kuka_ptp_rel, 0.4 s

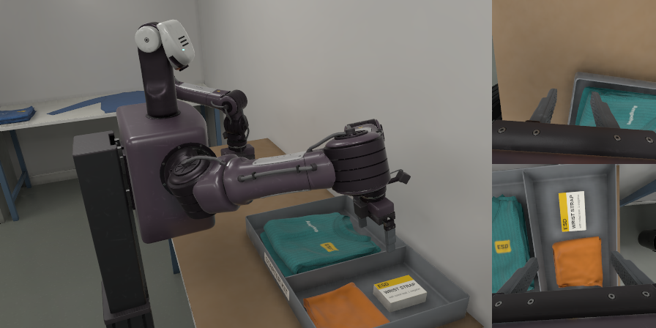R joints 112 43 -115 103 -72 4 -28, 526 -201 1047, 18 -1 -98, -4 -100 0, 110. L joints 138 78 -140 133 -82 4 52, 335 315 1023, 0 0 -100, 100 0 0, 51. Torso joints 800. Base. Camera -68 -902 1645, 31 86 -40, 93 -35 -5

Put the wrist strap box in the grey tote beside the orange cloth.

R: PTP_REL {A1 8.53, A2 4.21, A3 -2.76, A4 12.63, A5 -0.60, A6 1.39, A7 7.35}
L: PTP_REL {A1 0.12, A2 -0.14, A3 0.12, A4 -0.07, A5 -0.11, A6 0.27, A7 0.03}
SET_torso({t1 -1.4})
